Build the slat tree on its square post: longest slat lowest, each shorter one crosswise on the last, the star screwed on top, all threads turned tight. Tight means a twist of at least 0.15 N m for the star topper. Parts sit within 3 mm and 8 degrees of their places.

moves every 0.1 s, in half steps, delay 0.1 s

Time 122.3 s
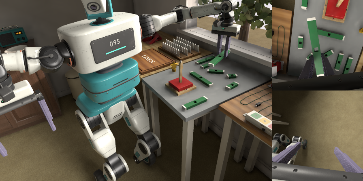C534 R406603351500600500422500438128e340551385 L601626508502600501433500574027e548577559

L445470443501578503500e512502489
L446472444499576502500
L447472442499576502500
L446474441501576503500
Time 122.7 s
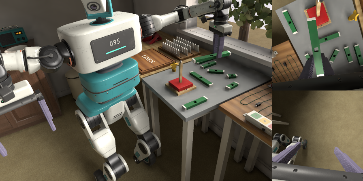C534 R406603351500600500422500438128e340551385 L589620496502600500486500599027e551577557

L446478441501576503500
L446486441501576503500
L443494439501576503500
L440498435499576502500
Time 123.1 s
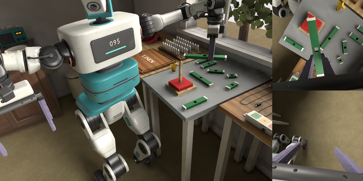C534 R406603351500600500422500438128e340551385 L577616483501600501543499590027e556573552

L437498430499576502500
L437500430500572500500
L437500430500566500500
L444500440499552502500
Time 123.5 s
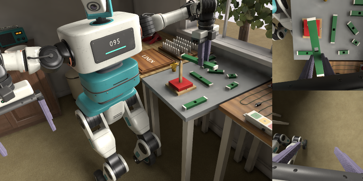C534 R406604351500600500422500438128e340551385 L563616468502600501584498554027e564568541

L459498457499536502500e518476459
L476500474499520502500
L491498489
L497500498
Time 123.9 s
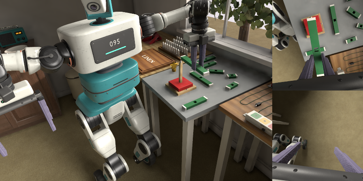C534 R406604351500600500422500438128e340551385 L555616460501600501595499532027e569564532

hold
hold
B496500505
B485500520
L501500503 B472499536
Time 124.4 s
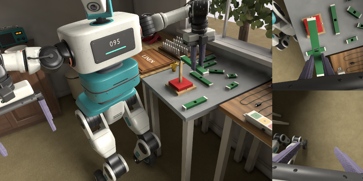C534 R406604351500600500422500438128e340551385 L555616460501600500595499533027e568564532

R499498504 L498498506 B465499545
B467499542
B478499527
hold
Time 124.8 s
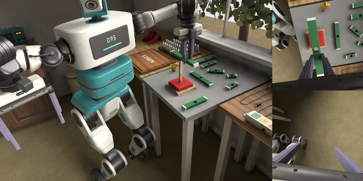C534 R412603358500600500430500429128e343551383 L546615484501600500590499544027e551564557

R501502496 L503500495
hold
hold
hold
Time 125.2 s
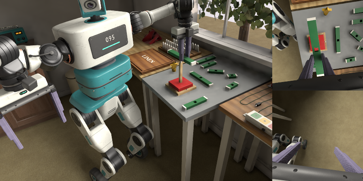C534 R412604359500600500431500428128e343551383 L545615487501600501589499545027e549564560

hold
hold
L501514503
L502530504499502502500
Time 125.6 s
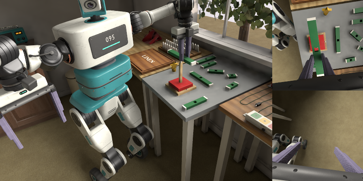C534 R412604359500600500431500428128e343551383 L545615487501600500589499545027e549564560

L501534503
L500532500
L500536500
L500544500
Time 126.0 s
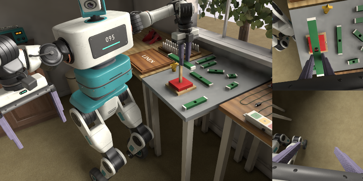C534 R412604359500600500431500428128e343551383 L545623487500600500590500544027e548566562

L499558502
L499572502
L500580500
L500580500
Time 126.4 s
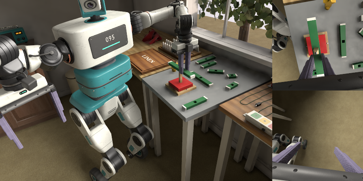C534 R412604359500600500431500428128e343551383 L545637487500600500590500544027e547569562

L500570500
L500556500
L500540500
L500526500
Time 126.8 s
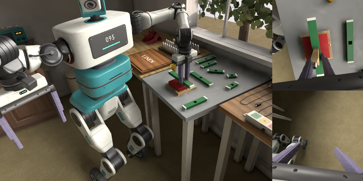C534 R412604359500600500431500428128e343551383 L545651487500600500590500544027e548572562

L500512500
hold
hold
L500502500500500500523
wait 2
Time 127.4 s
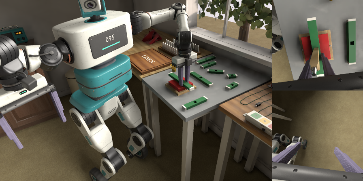C534 R412604359500600500431500428128e343551383 L545654487500600500590500544027e548572561

hold
hold
hold
L500488500
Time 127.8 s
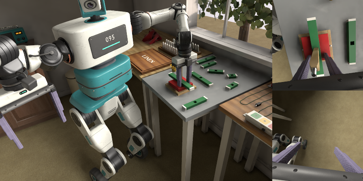C534 R412604359500600500431500428128e343551383 L545654487500600500590500544050e548572561

L500468500
L501440498
L500416500
L500398500e496476502
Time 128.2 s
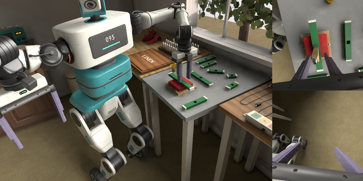C534 R412604359500600500431500428128e343551383 L545644487500600500590500544050e548571562

L500384500e501472496
L507392505502486501500e502474494
L517414514502464501500
L525446520500444500500
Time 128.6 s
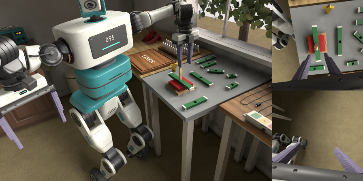C534 R412604359500600500431500428128e343551383 L546621488500600500586500551050e547566562

L527484521500430500500
L527512521502426501500
L525526520502426501500
L524532519500424500500
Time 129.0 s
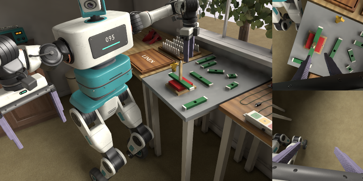C534 R412604359500600500431500428128e343551383 L552619493500600500549500587050e545567565

L524534519500424500500
L522534517500426500500
L521534515500426500500
L521534515501424498500
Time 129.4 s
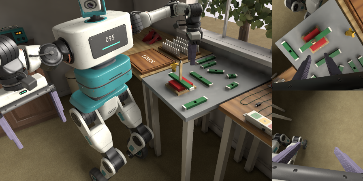C534 R412604359500600500431500428128e343551383 L557626496499600500495500600050e543570569

L520534516501424498500
L520534516500426500500
L520534516498426499500
L520534516498424499500
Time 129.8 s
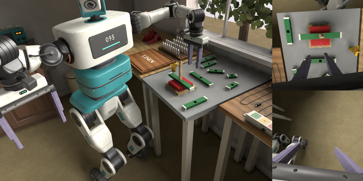C534 R412604359500600500431500428128e343551383 L562634500499600500441500581050e541571571

L520534516500424500500
L523534516500426500500
L525536517500426500500
L524538519500424500500
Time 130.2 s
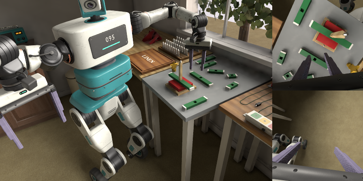C534 R412604359500600500431500428128e343551383 L566641503500600500407500536050e539572573

L525540520501424498500
L525540520501430498500
L524540519500436500500
L520534516498448499500
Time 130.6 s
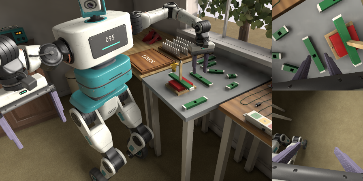C534 R412604359500600500431500428128e343551383 L572650508500600500402500482050e538573574

L515526513498464499500
L510518510500478500500
hold
hold
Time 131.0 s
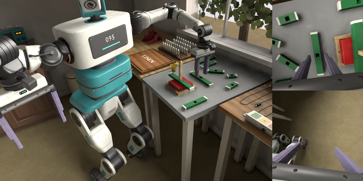C534 R412604359500600500431500428128e343551383 L575655510499600500409499459050e538573574

hold
hold
L501514498
L501530498
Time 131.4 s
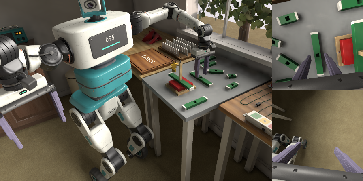C534 R412604359500600500431500428128e343551383 L575656510500600500409500459050e538573574

L500534500
L500528500
L500518500
L500506500
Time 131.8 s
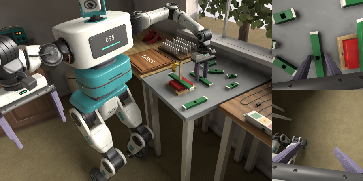C534 R412604359500600500431500428128e343551383 L575662510499600500409499459050e540573573

hold
hold
L500500500500500500460
L500500500500500500460
L500500500500500500460
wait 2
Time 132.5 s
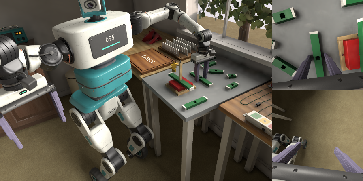C534 R412604359500600500431500428128e343551383 L575663510500600500409500459050e540573572

L500500500500500500468
L500496500
L498478499
L497456498500504500500
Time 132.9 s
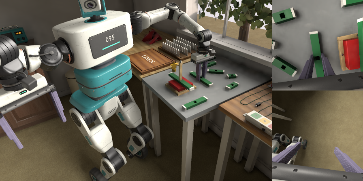C534 R412604359500600500431500428128e343551383 L575662510500600500409500459028e540573573

L487432494500514500500
L475412487500524500500
L462398481500542500500
L453394477502558501500
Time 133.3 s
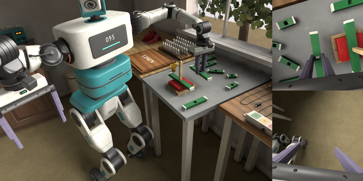C534 R412604359500600500431500428128e343551383 L572648508500600499405500468028e537572575

L448394477502568501500
L449398475502574501500
L451414476501576503500
L451434476501576503500
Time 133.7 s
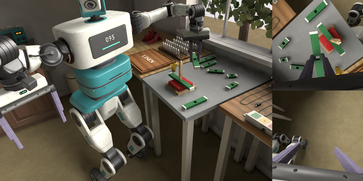C534 R412604359500600500431500428128e343551383 L562625504501600500401501516028e538571574

L451460476502576501500
L451480476500574500500
L451494476499568502500
L453500477501558503500
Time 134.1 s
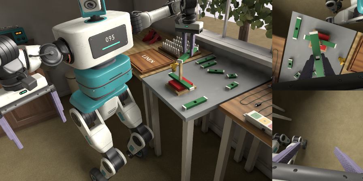C534 R412604359500600500431500428128e343551383 L551615499501600500426501567028e542570570

L461504483502544501500
L471502485500530500500
L484500491499514502500
hold
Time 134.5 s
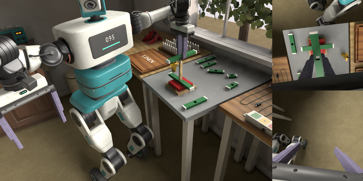C534 R412604359500600500431500428128e343551383 L542616495501600500454500589028e544569567

hold
hold
L502514501
L502528501
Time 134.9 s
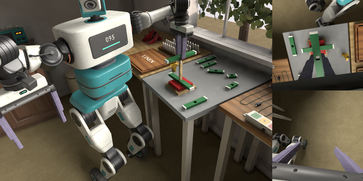C534 R412604359500600500431500428128e343551383 L542616494500600500455500589028e545569567

L500534500
L500532500
L500540500
L500552500
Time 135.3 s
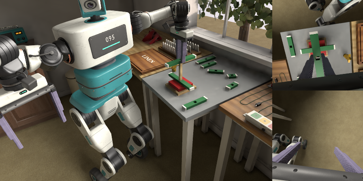C534 R412604359500600500431500428128e343551383 L542621494500600500455500589028e544570568

L500572500
L500584500
L500582500
L500572500
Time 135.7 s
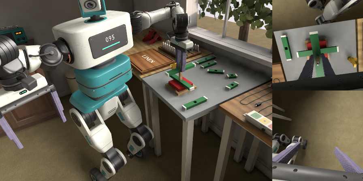C534 R412604359500600500431500428128e343551383 L542637494499600500455499589028e542572569

L500552500
L500532500
L500516500
hold
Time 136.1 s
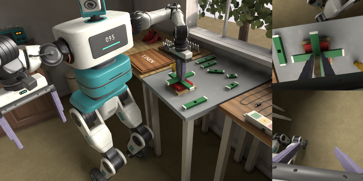C534 R412603359500600500431500428128e343551383 L542649494500600500455500589028e543573569

hold
L500502500500500500522
hold
hold
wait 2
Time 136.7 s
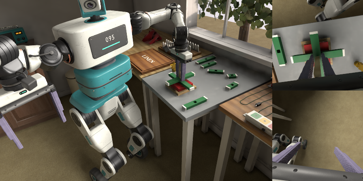C534 R412604359500600500431500428128e343551383 L542650495500600500455500589028e543573569

hold
L500496500
L501478498
L501456498
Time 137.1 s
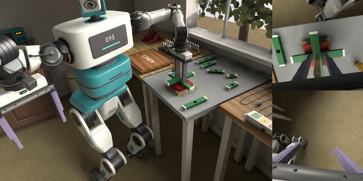C534 R412604359500600500431500428128e343551383 L542650495500600500455500589050e543573569

L500430500
L500408500
L501392503
L506390509
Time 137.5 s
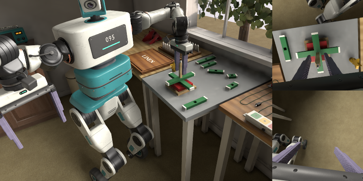C534 R412604359500600500431500428128e343551383 L542635494500600500455500589050e542572569

L527418535
L550456566
L563498585
Re500500500 L567528590e434512557
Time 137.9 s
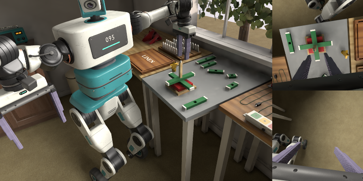C534 R412604359500600500431500428128e343551383 L548618502500600500455500589050e538570574

L566544591e437514549
L567546590e444506539
L567548590e455500530
L567548590e466500521
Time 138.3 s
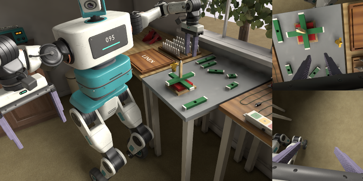C534 R412604359500600500431500428128e343552383 L562625521499600499455500589050e525572585

L569548591e475500515
L569548591e486500510
L569548591e497500505
L568548588501502498500e506498499
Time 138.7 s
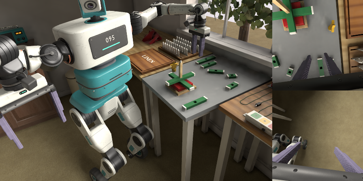C534 R412603359500600500431500428128e343552383 L577636541499600500455500589050e519572588

L568548588e516498494
L568548588e522500489
L562546579e529502486
L552544565e529502483
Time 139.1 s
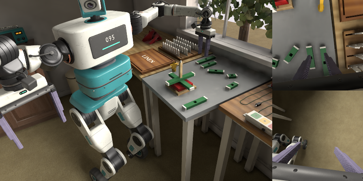C534 R412604359500600500431500428128e343552383 L592646560499600499456500590050e522572586

L536540544e522502486
L522534525e514502490
L510520510
hold
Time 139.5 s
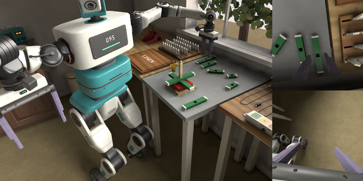C534 R412603359500600500431500428128e343552383 L599654570499600499456500590050e527572583

hold
L500500500
L500502500
L498516499
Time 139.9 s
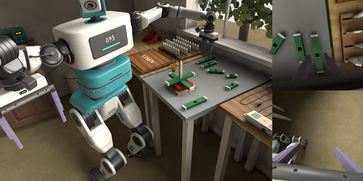C534 R412604359500600500431500428128e343552383 L600655571500600500456500590050e528572583

L497530498
L499534497500498500500
L498530499
L500516500
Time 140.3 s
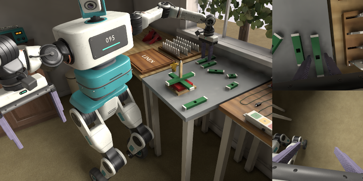C534 R412604359500600500431500428128e343552383 L600661570500600500455500589050e529572582

hold
L500500500
hold
L500500500500500500460
L500500500500500500460
L500500500500500500460
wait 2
